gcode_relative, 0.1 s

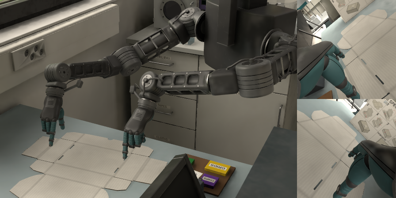R 730 -210 75, -1 0 -100, 75 66 -1, 72, tips 15 -12 123, 15 106 124, 6 44 74, -10 40 66. L 571 43 83, 1 0 -100, -93 -37 -1, 72, tips 15 12 123, 15 -106 124, 6 -44 74, -10 -40 66. Base. Camera 1294 1048 859, -55 -71 -43, -79 62 -1

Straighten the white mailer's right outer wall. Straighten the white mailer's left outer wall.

T1 G91 G1 X-0.4 Y0.2 Z-8.0 A0.0 B0.0 C0.0 S71.5
T2 G91 G1 X-0.7 Y0.2 Z-7.5 A0.0 B0.0 C0.0 S71.5
